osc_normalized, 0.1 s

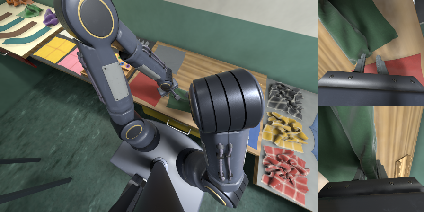R 430 -42 850, 62 4 -78, 78 5 62, 27. L 363 148 863, 27 -6 -96, -82 51 -26, 27. Base. Head 30 66. Camera 23 30 1464, 35 20 -91, 50 -87 0

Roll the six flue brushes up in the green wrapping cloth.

[0.004, 0.002, 0.005, 0.006, -0.052, 0.001, 0.56, -0.012, -0.024, -0.010, 0.021, 0.077, -0.052, 0.51, 0.000, 0.000, 0.000, 0.000, 0.000]
